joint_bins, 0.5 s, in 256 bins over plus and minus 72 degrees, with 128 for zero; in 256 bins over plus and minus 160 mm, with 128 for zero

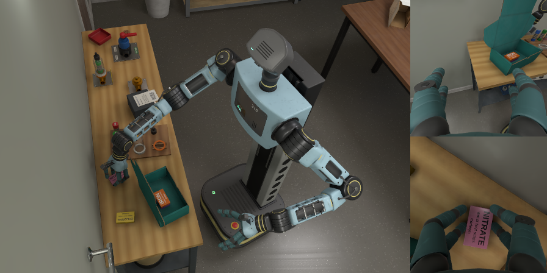R joints 52 13 -42 48 39 -66 91, 668 -170 22, 35 12 -93, 31 -95 0, 38, tips 19 -28 131, 19 27 131, -19 30 131, -19 -30 131. L joints -49 38 34 134 84 -39 51, 407 306 162, 77 -45 -45, -50 -87 0, 112, tips 19 66 131, 19 -66 131, -19 -66 131, -19 66 131. Torso joints 720. Base. Camera 768 670 1470, -32 -48 -82, -86 50 5

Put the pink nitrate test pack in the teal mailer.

128 135 132 144 132 116 128 90 128 128 128 128 128 128 128 126 128 128 129 128 128 128 128 128 128 128 128 255 128 128 128 128 128 128 128 128 128 128 128 128 128 128 128 128
